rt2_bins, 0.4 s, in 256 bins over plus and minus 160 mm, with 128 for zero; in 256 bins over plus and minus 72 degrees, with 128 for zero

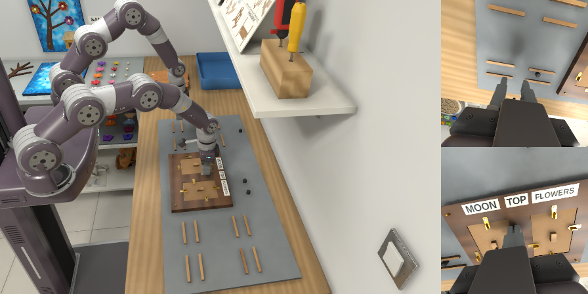R 524 12 842, 0 0 -100, 0 -100 0, 2. L 444 315 907, 1 0 -100, 0 -100 0, 32. Base. Camera 398 -914 1709, 15 77 -62, 99 -16 3

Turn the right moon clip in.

0 125 135 126 128 128 189 254 128 128 128 128 128 128 168 128 128 128
